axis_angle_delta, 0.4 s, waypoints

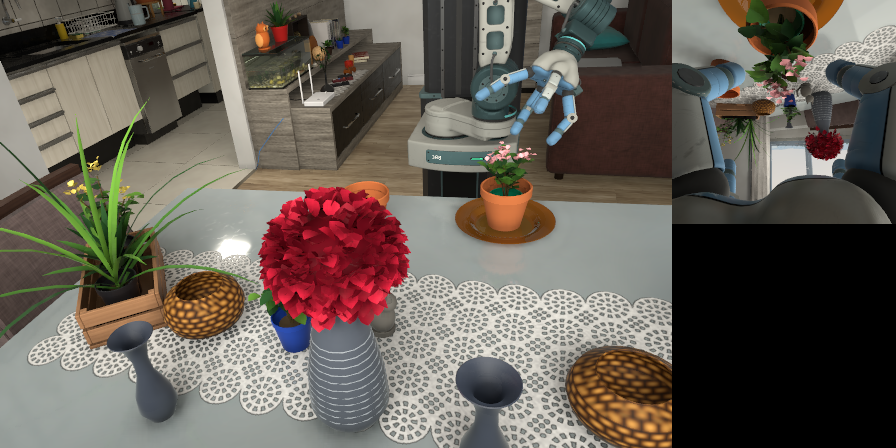R 388 209 1019, 57 -43 -69, 82 24 53, 153, tips 0 -65 158, 68 0 158, 0 107 151, -106 0 151. Camera 1474 221 1409, -79 -35 -50, -34 93 -11

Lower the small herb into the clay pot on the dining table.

position: 3.9 -3.8 3.6; rotation: 0.72 0.28 0.64 0.3; gripper: 15.2; thumb: 0.0 -0.1 0.0; index: 0.0 0.0 0.0; middle: 0.0 0.0 0.0; ring: 0.0 0.0 0.0
